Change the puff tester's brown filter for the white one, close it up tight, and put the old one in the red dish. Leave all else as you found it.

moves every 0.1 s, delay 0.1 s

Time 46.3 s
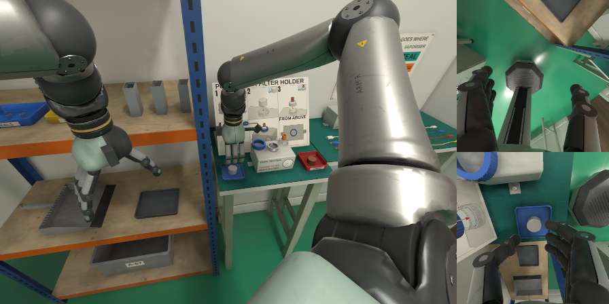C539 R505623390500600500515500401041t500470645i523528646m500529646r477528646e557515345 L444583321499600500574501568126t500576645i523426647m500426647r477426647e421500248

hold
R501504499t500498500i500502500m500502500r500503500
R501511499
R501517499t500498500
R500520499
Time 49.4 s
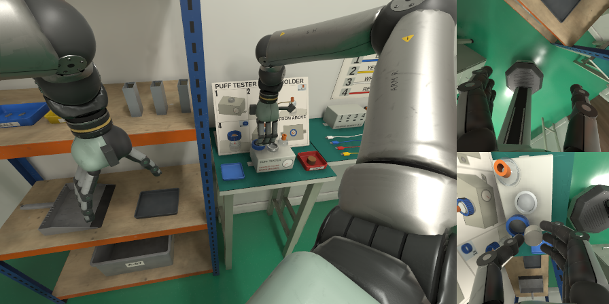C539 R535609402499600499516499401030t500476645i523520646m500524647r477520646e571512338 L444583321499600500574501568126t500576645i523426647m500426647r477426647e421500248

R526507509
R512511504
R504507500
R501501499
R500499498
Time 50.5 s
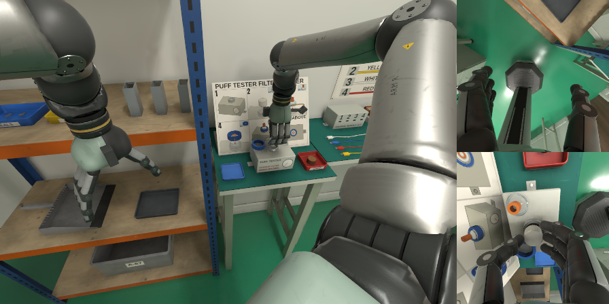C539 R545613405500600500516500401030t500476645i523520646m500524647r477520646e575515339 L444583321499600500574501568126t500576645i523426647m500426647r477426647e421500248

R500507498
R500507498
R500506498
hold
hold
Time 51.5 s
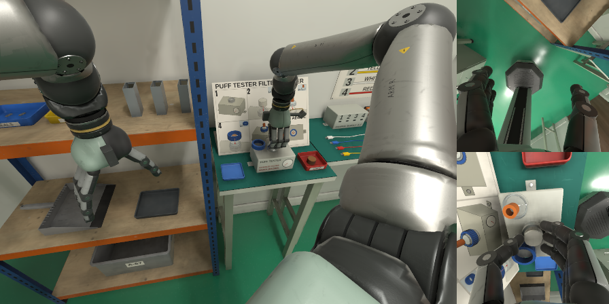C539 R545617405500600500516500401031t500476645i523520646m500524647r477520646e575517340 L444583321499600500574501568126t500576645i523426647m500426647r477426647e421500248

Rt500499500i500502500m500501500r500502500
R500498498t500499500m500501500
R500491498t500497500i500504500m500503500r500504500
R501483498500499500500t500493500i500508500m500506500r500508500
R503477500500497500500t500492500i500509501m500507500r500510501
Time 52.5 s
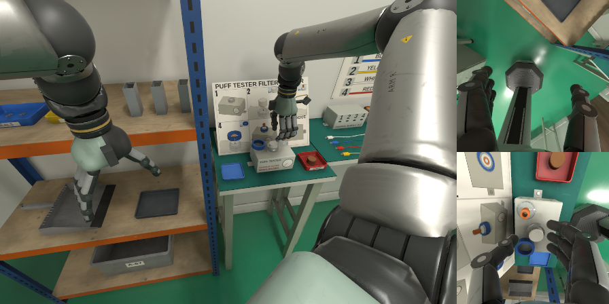C539 R550607409500600500535500406048t500466645i523531647m500532647r477531646e573512338 L444583321499600500574501568126t500576645i523426647m500426647r477426647e421500248

R513499508501484500500
R512499508501485500500
R509499506500489500500
R507499504500493500500
R503499501501496500500
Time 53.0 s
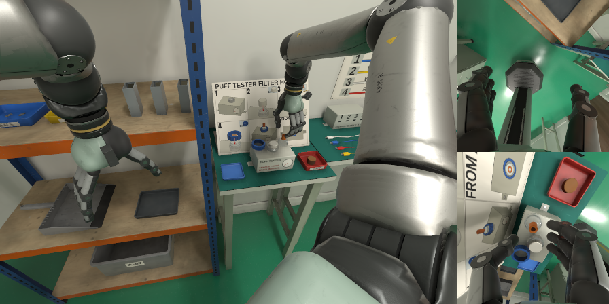C539 R556607414500600499558500418048t500466645i523532647m500532647r477532646e569511339 L444583321499600500574501568126t500576645i523426647m500426647r477426647e421500248

hold
hold
hold
hold
R500506498t500498500i500502500m500502499r500502500
R500514498e501511507
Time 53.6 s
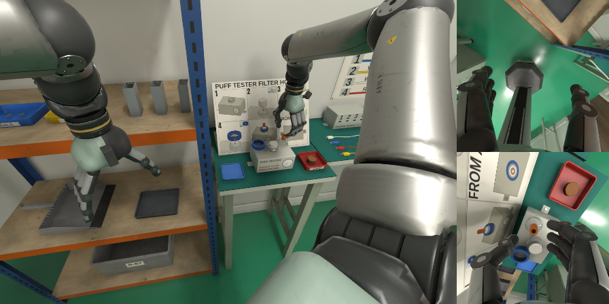C539 R557607414500600500560500420048t500466645i523532647m500532647r477532646e569511339 L444583321499600500574501568126t500576645i523426647m500426647r477426647e421500248

R500521498e502515509
R500523498500500500500e501515509
R500522498
R500516499500500500500
R500507498
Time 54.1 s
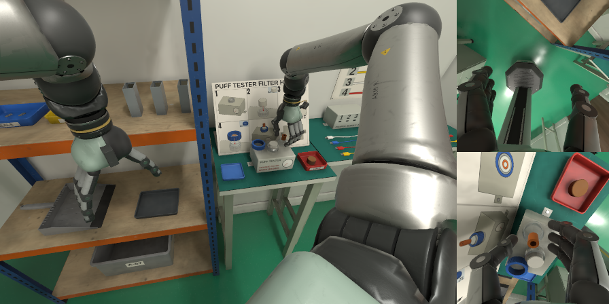C539 R557619414500600500560500420051t500465645i523533647m500534646r477533646e571518342 L444583320499600500574501568126t500576645i523426647m500426647r477426647e421500248

R500501498
hold
hold
Rt500502500i500498500m500499500r500499500
R500499498500501500500t500505500i500495500m500495500r500495500
Rt500509500i500491500m500492500r500492500
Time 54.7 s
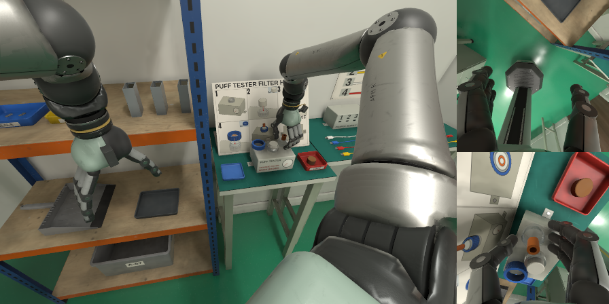C539 R557621414500600499560499420051t500465645i523533647m500534646r477533646e571519342 L444583320499600500574501568126t500576645i523426647m500426647r477426647e421500248

Rt500505500i500495500m500490500r500494500
R500498499t500505500i500495500m500496500r500495500
Rt500505500i500496500m500496500r500496500
Rt500503499i500499500m500499500r500499500
R500497498t500505498i500499499m500498499
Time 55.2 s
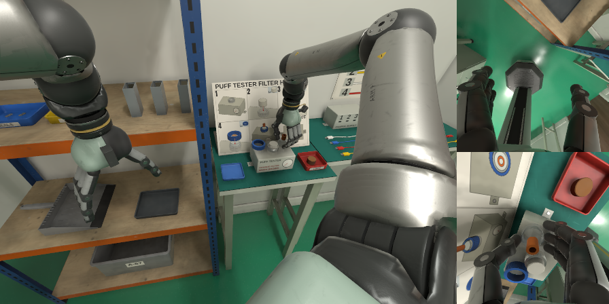C539 R557621414500600499559499419037t500472645i523525647m500526647r477525646e571519342 L444583320499600500574501568126t500576645i523426647m500426647r477426647e421500248

R500489498m500497499
R500481498t500505499i500498500m500495499r500498500
R498476496501501500500i500498500m500494499
R496476494501504500500
R492483492500510500500
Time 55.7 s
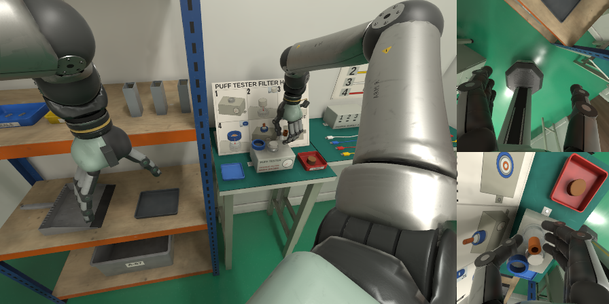C539 R557615413500600500559500419036t500474644i523523646m500527647r477523646e571515340 L444583320499600500574501568126t500576645i523426647m500426647r477426647e421500248

R488492490499515500500m500493499
R486497489500517500500
R485499488500518500500
R485499487500517501500
R487499488500515500500
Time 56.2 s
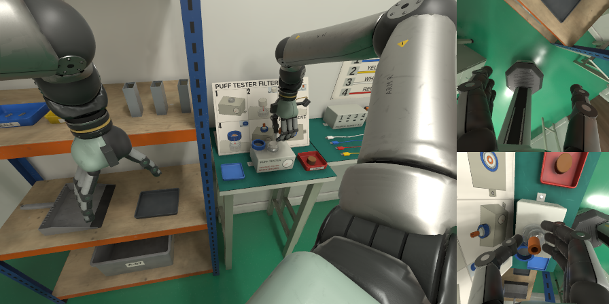C539 R550610409500600500534500406035t500474645i523522646m500527647r477523646e573514339 L444583321499600500574501568126t500576645i523426647m500426647r477426647e421500248

R490501491500512500500
R493504494500508500500
hold
hold
hold
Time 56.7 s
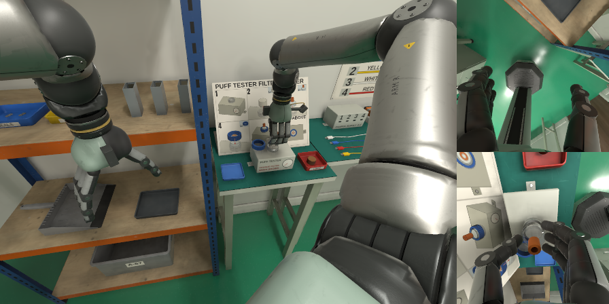C539 R545612405500600500516500401035t500474645i523522646m500527647r477523646e575515339 L444583321499600500574501568126t500576645i523426647m500426647r477426647e421500248

hold
R499500498
R499502499
R499506499
R500508498
R500509498
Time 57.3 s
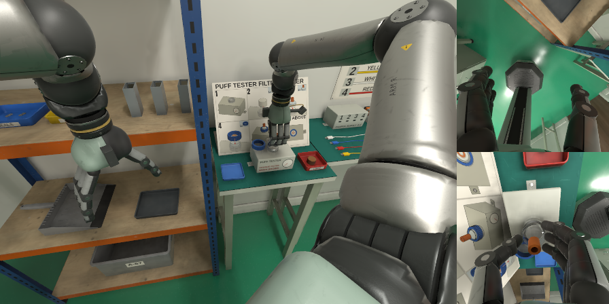C539 R545614405500600500516500401035t500474645i523522646m500527647r477523646e575516339 L444583321499600500574501568126t500576645i523426647m500426647r477426647e421500248

R500507499
R500503499
R500500498
hold
hold
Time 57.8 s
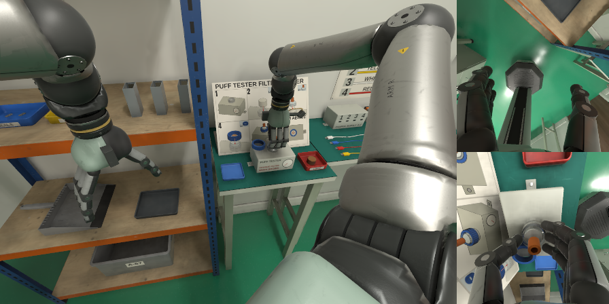C539 R545617405500600500516500401035t500474645i523522646m500527647r477523646e575517340 L444583320499600500574501568126t500576645i523426647m500426647r477426647e421500248

R500499499500501500500t500503500m500495499
Rt500501500m500498500
Rt500499500m500501500
R500498498i500501500r500501500
Rt500499500i500502500m500501500r500502500
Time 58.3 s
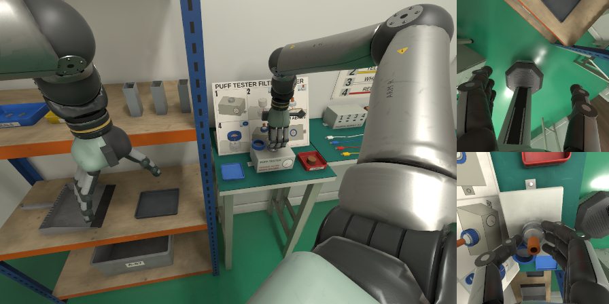C539 R545617405500600500516500401038t500473645i523522646m500528647r477523646e575517340 L444583321499600500574501568126t500576645i523426647m500426647r477426647e421500248

R500497498t500499500m500501500
R501490498t500497500i500504500m500503500r500504500
R500480498t500493500i500508500m500506500r500508500
R498473498501502500500t500492500i500510500m500507500r500510500
R496471499500504500500m500504499
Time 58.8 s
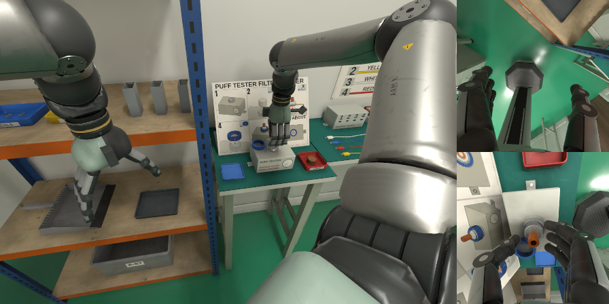C539 R545612405500600500515500401046t500469645i523528646m500532647r477529646e575515339 L444583320499600500574501568126t500576645i523426647m500426647r477426647e421500248

R491479501500509500500
R486490503500515500500i500502500
R484497504500517500500
R483498505500518501500
R483500504500518501500
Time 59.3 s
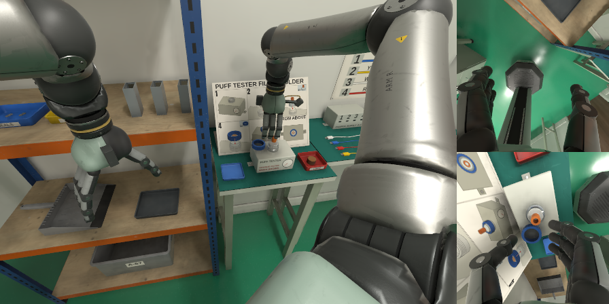C539 R539605407500600500495500400053t500464645i523534646m500535646r477535646e570512339 L444583321499600500574501568126t500576645i523426647m500426647r477426647e421500248

R484502503500516500500
R488506501500512500500
R493509501500507500500
R498507500
hold
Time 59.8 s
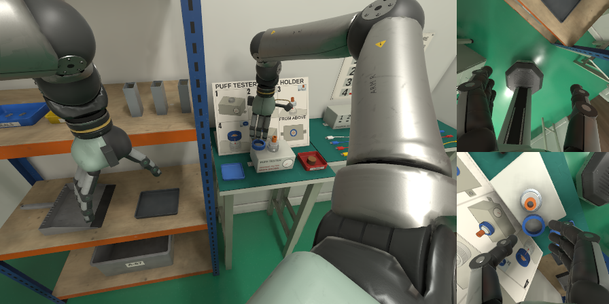C539 R532608410500600500469500405053t500464645i523534646m500535646r477535646e565515343 L444583321499600500574501568126t500576645i523426647m500426647r477426647e421500248

hold
hold
hold
hold
R499505498t500496500i500504500m500503500r500504500
R499512497m500504500
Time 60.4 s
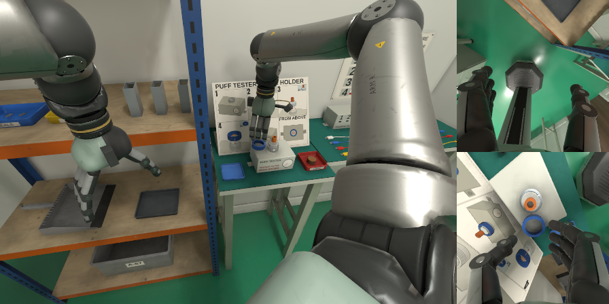C539 R532608410500600500469500405053t500464645i523534646m500535646r477535646e565515343 L444583321499600500574501568126t500576645i523426647m500426647r477426647e421500248

R499519498
R499522498
R499520498
R500515498501500500500
R500507498
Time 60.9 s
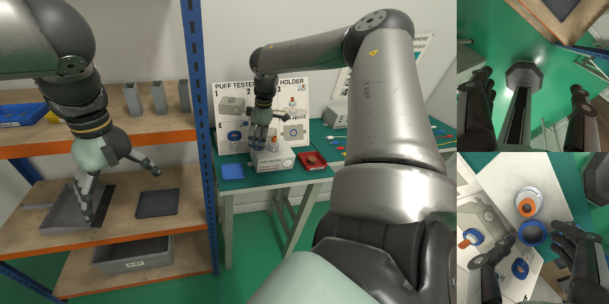C539 R532619409500600499469500405060t500461645i523538646m500538646r477538646e565520345 L444583321499600500574501568126t500576645i523426647m500426647r477426647e421500248

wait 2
R500498499
Rt500502500i500499500m500498500r500498500
Rt500505500i500495500m500495500r500495500
hold
Rt500505500i500495500m500495500r500495500
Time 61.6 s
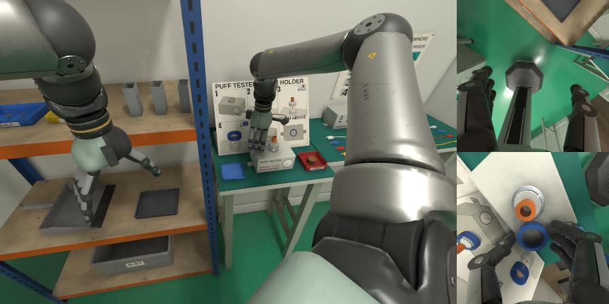C539 R532621409500600500469500405057t500462645i523537646m500537646r477537646e566521345 L444583320499600500574501568126t500576645i523426647m500426647r477426647e421500248

Rt500505500i500496500m500496500r500495500
Rt500505500i500496500m500495500r500495500
Rt500499500i500496500m500501500r500495500
Rt500499500i500496500r500495500
Ri500496500r500495500
